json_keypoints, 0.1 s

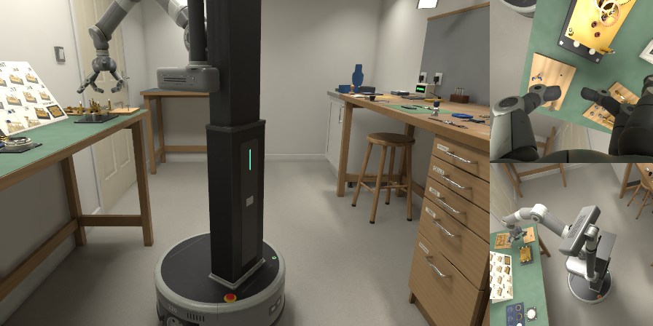R 705 32 997, 0 0 -100, 55 83 0, 32, tips 0 -29 158, 30 124 157, 0 26 160, -30 125 157. Base. Camera -832 959 1130, 56 -77 -30, -81 -59 0
{"arm": {"points": [704.8, 31.6, 1116.8, 690.5, 9.7, 996.7, 719.5, 53.4, 996.8], "thumb": [0.0, -29.3, 157.7], "index": [30.3, 124.5, 156.8], "middle": [0.0, 26.4, 159.9], "ring": [-30.3, 124.7, 156.9]}, "base": [0.0, 0.0, 0.000]}

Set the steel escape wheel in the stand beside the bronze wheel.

{"arm": {"points": [736.5, -23.4, 1111.7, 721.1, -43.7, 991.6, 753.5, -3.1, 991.8], "thumb": [0.0, -29.5, 157.7], "index": [30.3, 124.6, 156.7], "middle": [0.0, 26.2, 159.8], "ring": [-30.3, 124.5, 157.2]}}
